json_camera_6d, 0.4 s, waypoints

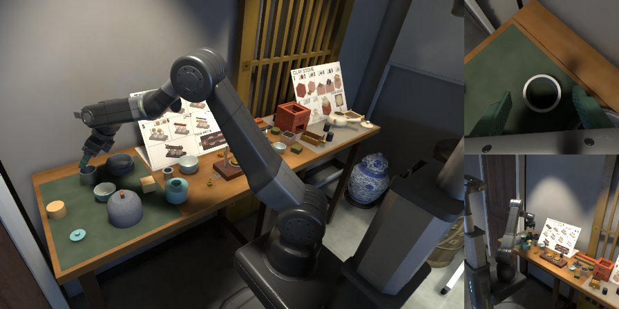R -495 13 937, -60 64 48, 6 -56 83, 72. Base. Camera 1472, 7 -82 -56
{"arm": {"position": [-0.495, 0.013, 0.937], "rotation": [-0.795, -0.525, -0.304, 0.056, -0.562, 0.825], "gripper": 0.072}, "base": [0.000, 0.000, 0.000]}

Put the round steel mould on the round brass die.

{"arm": {"position": [-0.512, 0.061, 0.970], "rotation": [-0.796, -0.520, -0.309, 0.047, -0.562, 0.826], "gripper": 0.072}, "base": [0.000, 0.000, 0.000]}
